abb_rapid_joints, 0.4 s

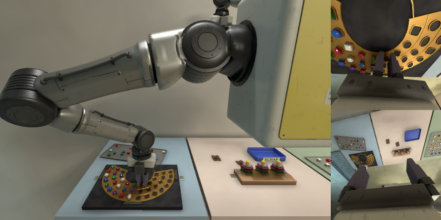R joints 124 4 -99 67 124 -97 63, 525 46 569, 0 0 -100, 0 -100 0, 94. L joints -20 79 -31 130 43 -62 47, 216 389 38, 0 0 -100, -13 -99 0, 13. Torso joints 420. Camera -340 317 456, 97 -2 -25, -2 -100 1
T_ROB_R: MoveAbsJ [123.9,3.6,-99.3,66.9,123.7,-97.3,62.7], vmax, fine, tool0;
T_ROB_R: g_MoveTo 94.0;
T_ROB_L: MoveAbsJ [-19.9,78.6,-31.5,130.1,43.3,-62.0,46.5], vmax, fine, tool0;
T_ROB_L: g_MoveTo 13.0;
Set_torso [419.9];

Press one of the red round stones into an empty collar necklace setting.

T_ROB_L: MoveAbsJ [-19.9,78.5,-31.5,130.1,43.3,-62.0,46.6], vmax, fine, tool0;
T_ROB_L: g_MoveTo 28.0;
